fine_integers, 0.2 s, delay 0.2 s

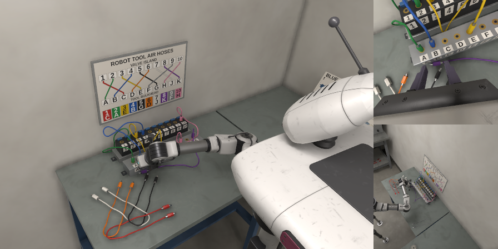R 772 199 80, 59 0 -81, 0 -100 0, 42. Base. Camera -142 542 1025, 69 -41 -60, -47 -88 6
77192,19868,7984,29844,-74,9775,4222,0,0,0

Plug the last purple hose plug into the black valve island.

77447,19874,7166,30174,-192,8727,4223,8,-12,-1
